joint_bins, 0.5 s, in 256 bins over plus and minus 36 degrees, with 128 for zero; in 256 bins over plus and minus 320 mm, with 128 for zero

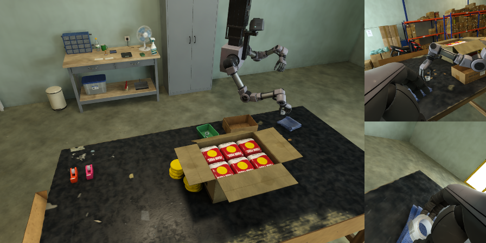R joints 31 3 86 40 -95 -45, 584 -176 133, -4 12 -99, 54 84 8, 40, tips 14 20 124, 23 74 125, 5 76 125, -13 67 122, -32 68 109. L joints 21 58 125 112 -80 0, 400 239 357, -28 -44 -85, -59 78 -21, 48, tips 15 -15 124, 23 -78 125, 5 -78 125, -14 -78 122, -35 -79 110. Torso joints 649. Base. Camera 644 -2234 1340, -39 71 -59, 88 48 0

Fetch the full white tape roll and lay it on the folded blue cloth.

161 112 32 104 192 89 67 128 128 128 128 128 128 128 128 128 128 128 128 128 128 128 128 128 128 128 128 128 126 128 128 128 128 128 128 128 128 128 128 128 128 128 128 128 128 128 128 128
